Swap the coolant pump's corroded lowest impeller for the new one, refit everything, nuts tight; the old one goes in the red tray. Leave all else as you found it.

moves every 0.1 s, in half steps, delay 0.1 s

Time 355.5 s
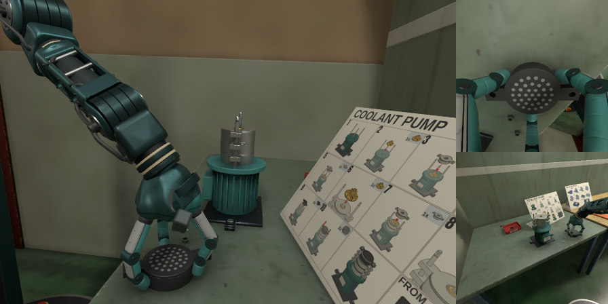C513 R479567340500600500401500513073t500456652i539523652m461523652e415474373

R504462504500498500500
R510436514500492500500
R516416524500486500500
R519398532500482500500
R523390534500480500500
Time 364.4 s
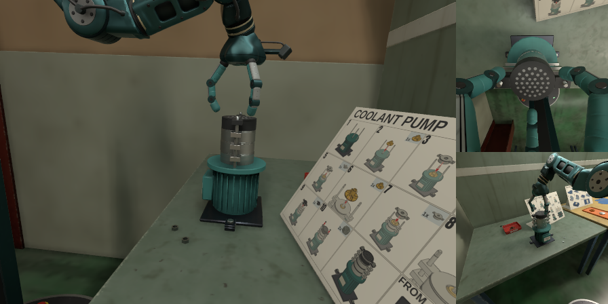C513 R506507400501600500440500420090t500447652i546527653m454527652e432467392

R500486500500500502500
R500494500
hold
hold
R490498486500510500500t500506500i495497500m505497500
R481494470500520500500t500511497i490494497m510494497
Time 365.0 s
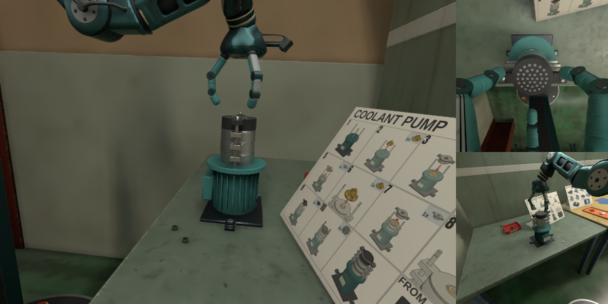C513 R506505400500600500440500420090t500447652i546527653m454527652e432467392

R469492447500532500500t500512494i490494495m511494495
R459490429500544500500t500511490i490494490m510494491
R448494411500556500500t500511487i489494486m511494486
R442502403500562500500t500513490i490494489m510494489
R446526409498558500500i490494493m510494493
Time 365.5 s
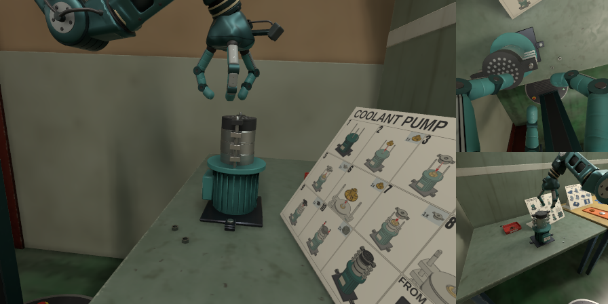C513 R495503382500600501414501448052t500465640i530517640m470517640e420474387

R453554423498550502500i491495498m509495498
R463586443498538502500i495497499m505497499
R473610462498526500500t500502499i496497500m504497500
R482622476498516500500t500505499i496498500m504498500
R486626484500512500500t500506500
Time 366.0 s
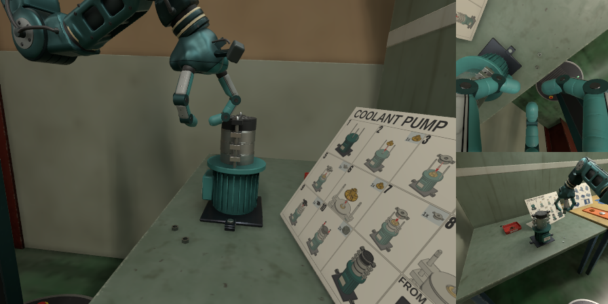C513 R485523366500600500402500483032t500474636i520512636m480511636e407481386

R488626488500510500500
R488624488498508498500t500499500
R492610490498508498500t500501499i496497498m504497498
R492594492498508498500t500501500i500500501m500500501
R496566494t500503499i497499499m503499499
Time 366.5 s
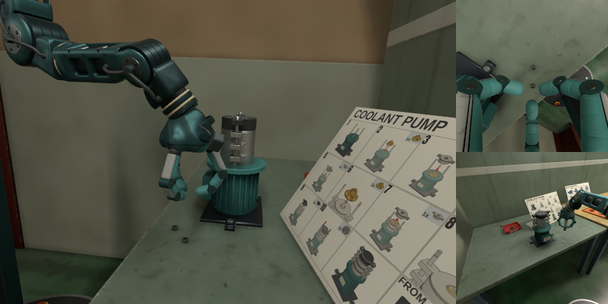C513 R482554363499600500400499492022t500478636i516509636m484509636e406481386

R496544496500502498500t500502501i502501501m498501501
R498520498t500501500
R498506500
hold
hold
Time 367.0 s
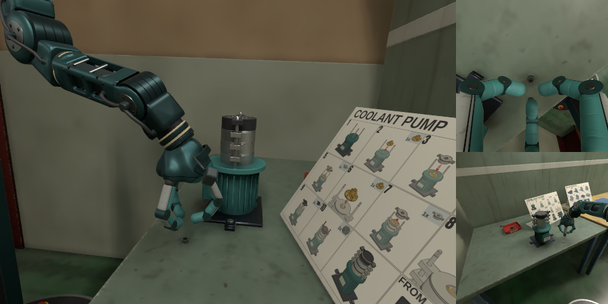C513 R481562362500600500400500493022t500480636i517510636m483510636e407481385

R500516502
R500532500
R500540500
R502540500
R502534502
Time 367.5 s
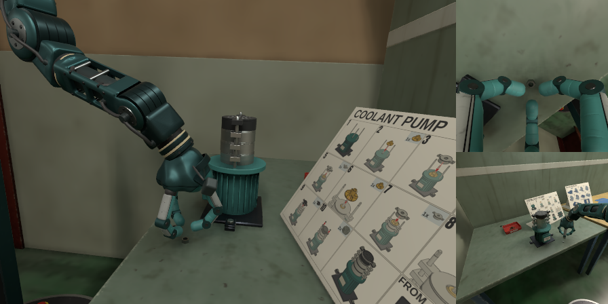C513 R481568362500600500400500493023t500480636i517510636m483510636e411479384

R502524500
R500512500
R498504500
hold
hold
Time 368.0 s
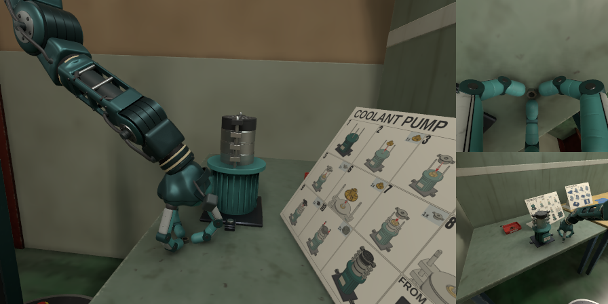C513 R481572362500600500400500493023t500480636i517510636m483510636e413477383

hold
Rt500503500i498499500m502499500
Rt500505500i496498500m504498500
hold
Rt500504500i496498500m504498500
Rt500504500i496498500m504498500
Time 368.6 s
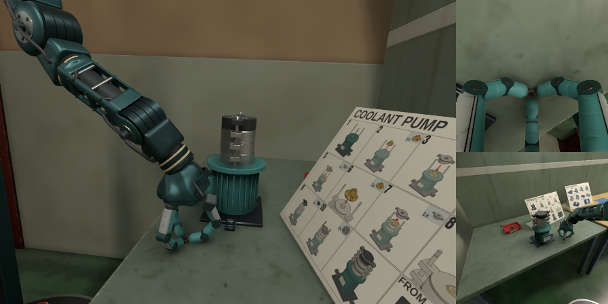C513 R481572362500600500400500493015t500485636i514508636m486508636e413478383

Rt500504500i496498500m504498500
Rt500501500i498499500m502499500
Rt500501499i497499498m503498498
Rt500503497i494497495m506497495
Rt500505495i492495493m508495493
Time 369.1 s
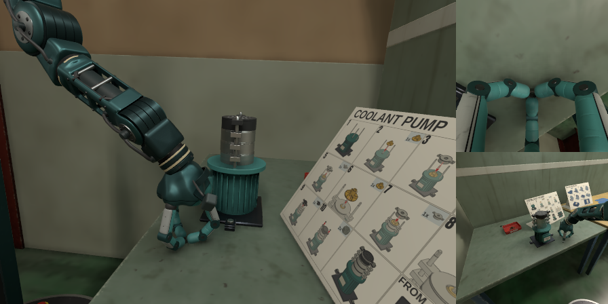C513 R481572362500600500400500493009t500487636i511506636m489506636e413478383

R500498500t500505496i493496494m507496494
R502482500500498500500i493496495m507496495
R504462502500496500500
R504436508500492500500
R508414512500486500500
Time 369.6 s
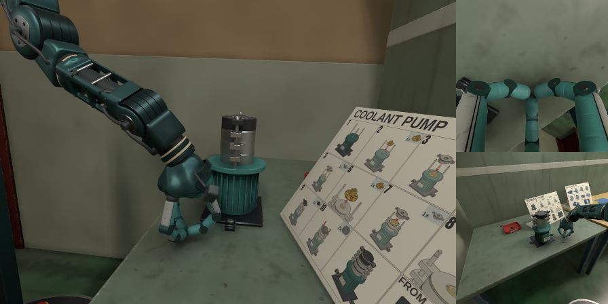C513 R482565363500600500400500490008t500488635i511506635m489506635e409480385

R512396514500482502500
R514384516500480502500
R514380518500478502500
R514380518500476502500
R516380520500474502500
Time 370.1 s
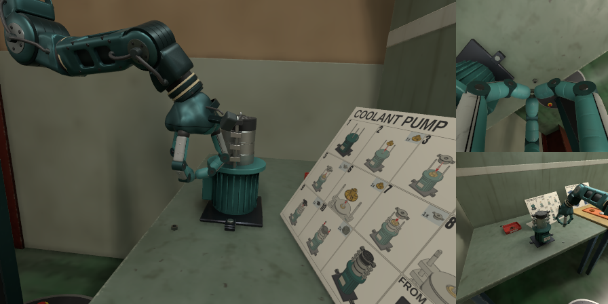C513 R485535367500600499404500472008t500488635i511506635m489506635e406481387

R518380524502470500500
R525390538502456502500
R531406555500440502500
R539432573500422502500
R543458587502408502500
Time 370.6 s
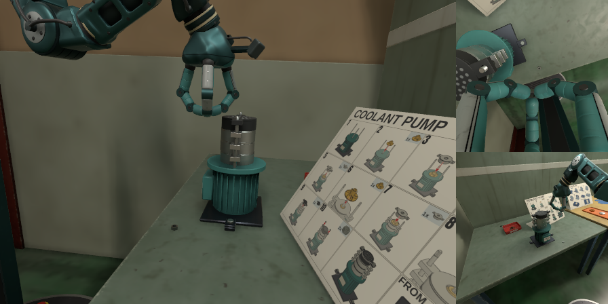C513 R491510379500600499426499433008t500488635i511506635m489506635e419475385

R544480595502400502500
R544492597502398500500
R542498597502402500500
R540500591502408500500
R535500579502420500500
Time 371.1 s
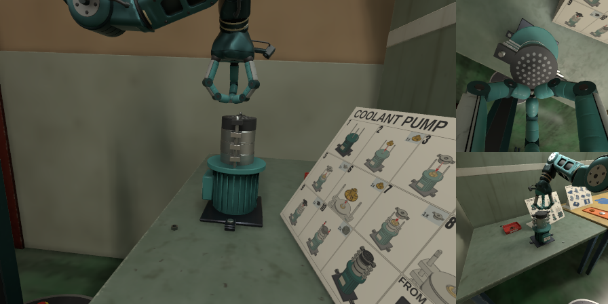C513 R503508403500600499506499400008t500488635i511506635m489506635e439460392

R527498562502436500500
R519498542500454500500
R512498526500470500500
R506500512500486500500
hold
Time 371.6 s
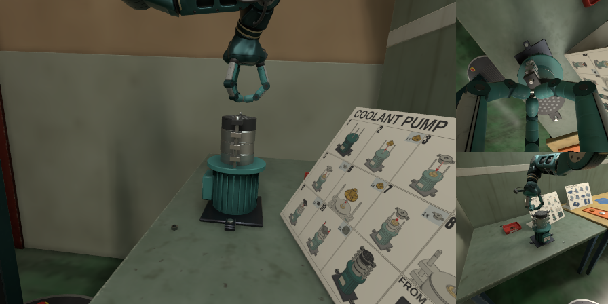C513 R507507414500600499543500410008t500488635i511506635m489506635e449447398

R500500500
hold
R500502500t500504498
R498512500502500500500
R498522500
R498528500
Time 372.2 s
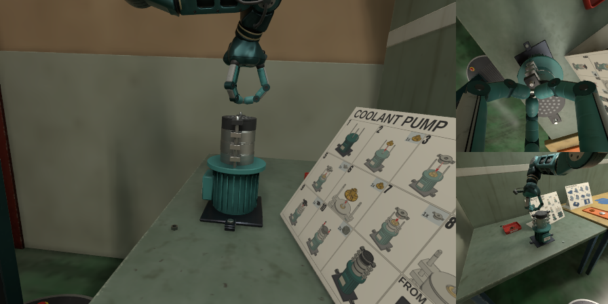C513 R507510414500600500543500410008t500488635i511506635m489506635e449447398

R500524500
R500518500
R500512500
R500508500
hold
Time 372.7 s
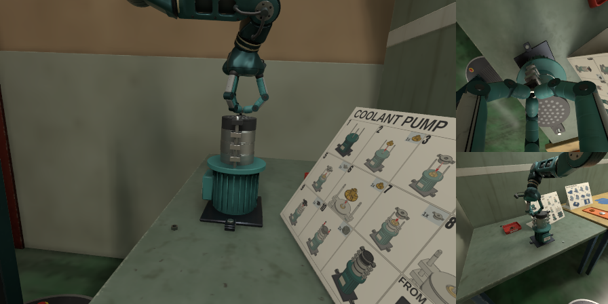C513 R507514414500600500543500410008t500488635i511506635m489506635e450447398

hold
hold
hold
R502502500500538500500
R502502498500578500500
R500500498500596500500
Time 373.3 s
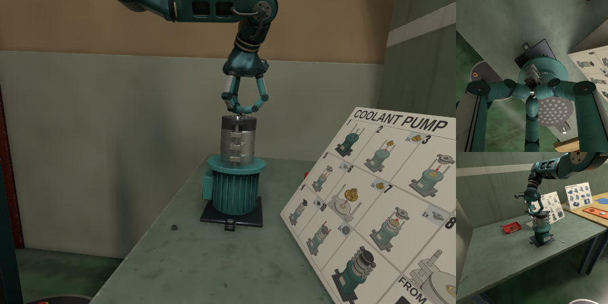C513 R507514414500600500518500402008t500488635i511506635m489506636e445454397

R500502498500596500500
R500502498500596500500
R500502498500596498500
R500502498500598498500
R500502498500598500500
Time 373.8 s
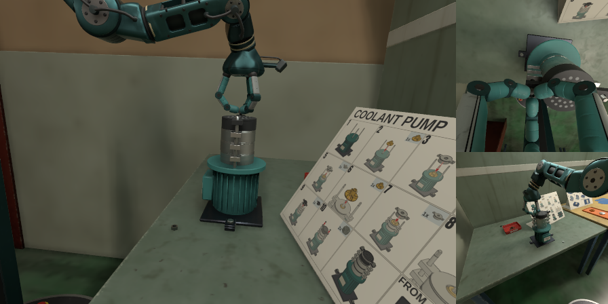C513 R507514414500600500436500423008t500488636i511506635m489506635e431468399

R500502498500596500500
R500502498500590498500
R500500498500558498500
hold
hold
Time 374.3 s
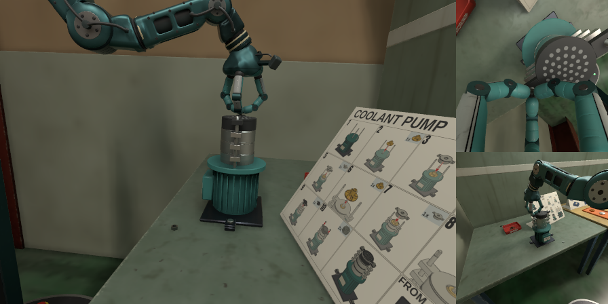C513 R507514414500600501404500473008t500488636i511506635m489506636e426472403

hold
Rt500502499i497498498m504498498
R500502498500496500500t500501500i499500500m501500500
R500502498500494500500t500499500i501500500m499500500
R500502498500488502500t500498500i502501500m498501500
R500502498500452502500t500497500i502501500m498501500
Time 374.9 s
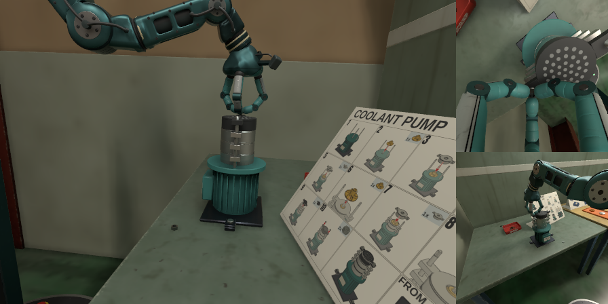C513 R507514414500600500405500469011t500486636i511507635m488507636e426471403

R502500500500420500500t500497500i503502500m497501500
R502500500500438498500t500493501i506503501m494504500
Rt500493500
R500500500502496500500t500496500
Ri502501500
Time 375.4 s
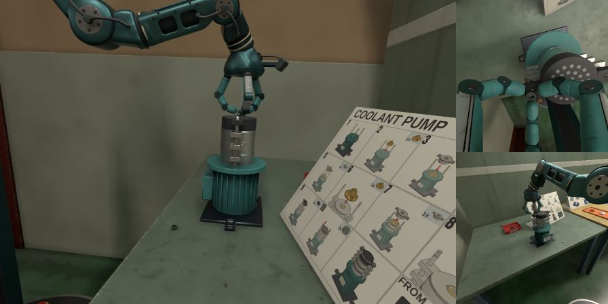C513 R507514413500600500424500435025t500478636i517510636m482511636e429469400

hold
R498500500
R486500492
R480500484
R500500478
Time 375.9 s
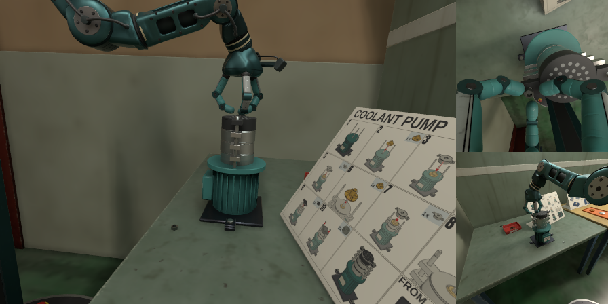C513 R506514412500600501424501435027t500477637i518510636m481511636e427471399

R526502480
R538500505
R533498533
R505500550m501499500
R481498550
